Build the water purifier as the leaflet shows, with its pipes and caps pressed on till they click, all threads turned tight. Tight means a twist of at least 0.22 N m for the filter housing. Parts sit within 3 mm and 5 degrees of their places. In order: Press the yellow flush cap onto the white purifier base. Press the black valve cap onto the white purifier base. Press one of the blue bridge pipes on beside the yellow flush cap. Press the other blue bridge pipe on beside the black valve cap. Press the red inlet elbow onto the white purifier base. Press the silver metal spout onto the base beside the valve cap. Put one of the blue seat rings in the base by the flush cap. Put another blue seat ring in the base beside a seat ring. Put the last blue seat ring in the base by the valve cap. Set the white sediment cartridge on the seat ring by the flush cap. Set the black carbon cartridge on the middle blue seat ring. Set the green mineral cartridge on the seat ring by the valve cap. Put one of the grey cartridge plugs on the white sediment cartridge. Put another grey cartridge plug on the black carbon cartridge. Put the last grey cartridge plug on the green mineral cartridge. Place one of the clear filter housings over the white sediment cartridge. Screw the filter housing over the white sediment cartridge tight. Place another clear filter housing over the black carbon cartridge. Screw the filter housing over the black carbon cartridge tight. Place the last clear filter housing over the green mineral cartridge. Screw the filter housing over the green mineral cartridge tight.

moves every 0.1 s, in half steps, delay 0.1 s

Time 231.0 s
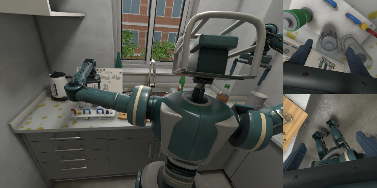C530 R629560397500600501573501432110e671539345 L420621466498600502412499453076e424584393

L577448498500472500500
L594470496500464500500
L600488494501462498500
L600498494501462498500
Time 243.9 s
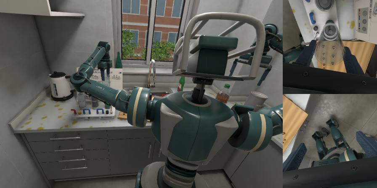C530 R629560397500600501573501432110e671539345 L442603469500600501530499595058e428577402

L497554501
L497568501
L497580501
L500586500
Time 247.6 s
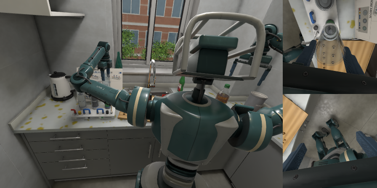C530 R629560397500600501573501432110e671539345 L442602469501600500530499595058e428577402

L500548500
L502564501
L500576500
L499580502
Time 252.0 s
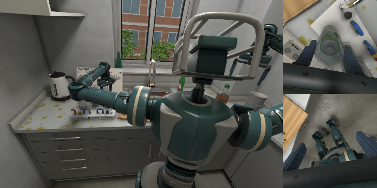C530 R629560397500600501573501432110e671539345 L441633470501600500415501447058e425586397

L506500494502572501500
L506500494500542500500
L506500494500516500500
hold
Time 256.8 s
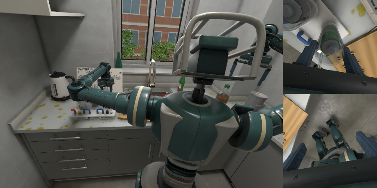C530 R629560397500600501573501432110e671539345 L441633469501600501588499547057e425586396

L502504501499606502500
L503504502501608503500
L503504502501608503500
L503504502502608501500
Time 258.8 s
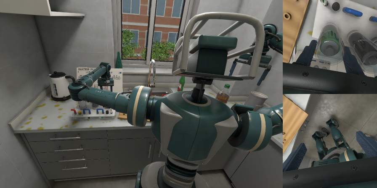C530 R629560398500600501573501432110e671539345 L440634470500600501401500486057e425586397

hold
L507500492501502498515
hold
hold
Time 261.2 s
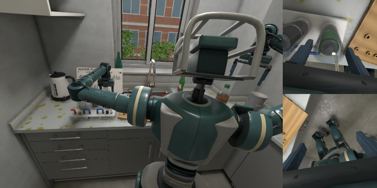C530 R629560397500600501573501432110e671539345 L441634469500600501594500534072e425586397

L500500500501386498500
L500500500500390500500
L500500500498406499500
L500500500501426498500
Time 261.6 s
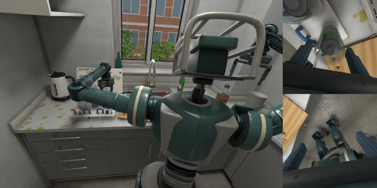C530 R629560397500600501573501432110e671539345 L441634469500600501547499588072e425586397

L500500500500458500500
L500500500500486500500
hold
L500500500500500500475
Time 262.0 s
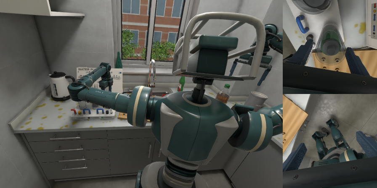C530 R629560397500600501573501432110e671539345 L441634469500600501536499593072e425586397

hold
hold
hold
hold
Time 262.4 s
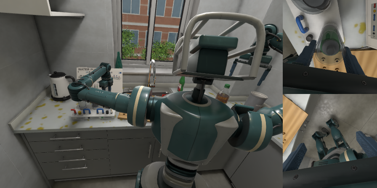C530 R629560397500600501573501432110e671539345 L441634469500600501536499593058e425586397

hold
L500500500500502500500
L500502500500514500500
L500504500500532500500
L500504500500562500500
L500504500500590500500
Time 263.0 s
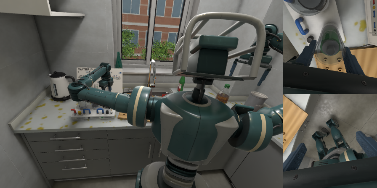C530 R629560397500600501573501432110e671539345 L441634469500600501557499582058e425586397

L500504500500604500500
L500504500500606500500
L502504501500606500500
L502504501500608500500
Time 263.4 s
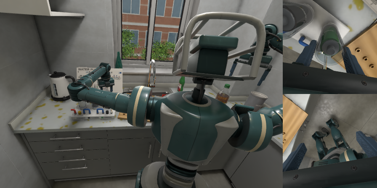C530 R629560397500600501573501432110e671539345 L441634469501600501595499530058e425586396

L503504502502608501500
L505504503502608501500
L505504503502610501500
L506502501502608501500
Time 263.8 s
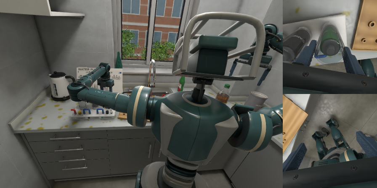C530 R629560397500600501573501432110e671539345 L440634469501600501589500455058e425586396

L508502502502606501500
L509502500502608501500
L509502500502608501500
L510502499502608501500
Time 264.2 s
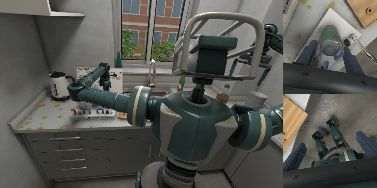C530 R628560397500600501573501432110e671539345 L440634470501600500524500403058e425587397

L510502499502608501500
L511502497502610501500
L511502497502610501500
L512500495502608501500
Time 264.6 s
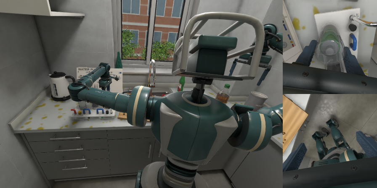C530 R628560397500600501573501432110e671539345 L440634470500600500458500409058e425587397

L510500494500608500500
L510500494500604500500
L508500493500590500500
L508500493500572500500
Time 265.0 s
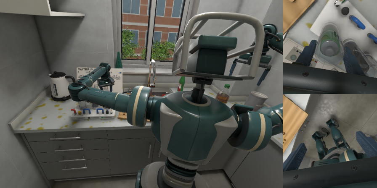C530 R629560398500600501573501432110e671539345 L440634470500600501408500462058e425587397

L507500492500544500500
L507500492
hold
L506500494498508499500
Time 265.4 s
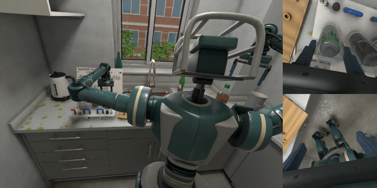C530 R629560397500600501573501432110e671539345 L440634470500600502401500484058e425587396

hold
hold
L506500494498508499513
hold
hold
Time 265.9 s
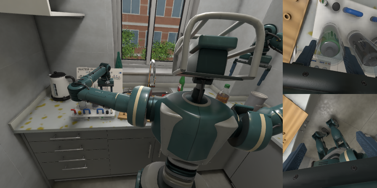C530 R629560397500600501573501432110e671539345 L441634469500600501401500486071e425587396

hold
hold
hold
hold
L497470501501500503500
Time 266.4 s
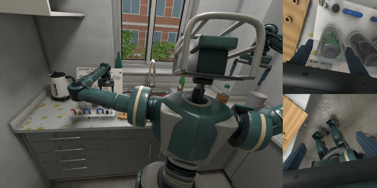C530 R629560397500600501573501432110e671539345 L441634469500600501401501487071e425587396

L496438500
L502416492
L513416482
L532434463
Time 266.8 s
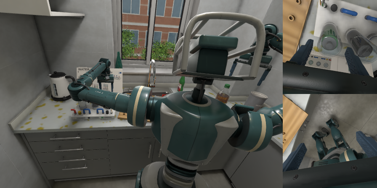C530 R629560397500600501573501432110e671539345 L441621468500600501401500487071e425586397

L548456447
L548476444
L537488454
L521496475
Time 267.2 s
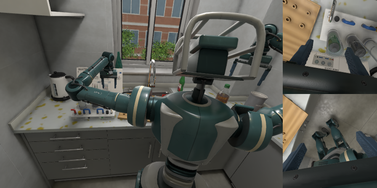C530 R629560397500600501573501432110e671539345 L451612458499600502401499487071e424584392

hold
hold
L500502500
hold
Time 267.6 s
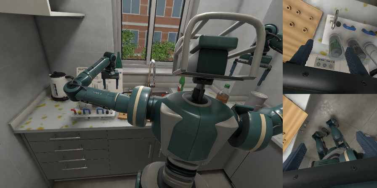C530 R629560397500600501573501432110e671539345 L452612456500600501401500487071e424583392

hold
L500500500
hold
hold
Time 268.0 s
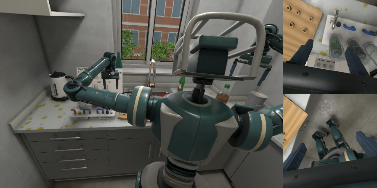C530 R629560397500600501573501432110e671539345 L452612456500600501401500487071e424583392

hold
hold
hold
hold
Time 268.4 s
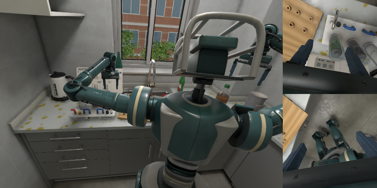C530 R629560397500600501573501432110e671539345 L452612456500600501401500487071e424583392

done
